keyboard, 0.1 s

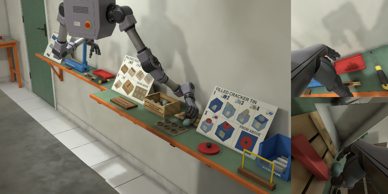R 276 920 1933, -42 81 -41, 60 -9 -80, 30, tips 15 16 125, 23 78 126, 5 43 74, -11 40 66, -27 38 59. L -428 727 2802, 0 100 0, -52 0 -86, 96, tips 15 12 123, 26 -105 124, 5 -106 125, -16 -106 122, -40 -102 103. Base. Camera 956, 0 37 93, 100 0 0

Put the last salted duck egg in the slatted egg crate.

R> x8 thumb 0 3 0 index 0 -3 0
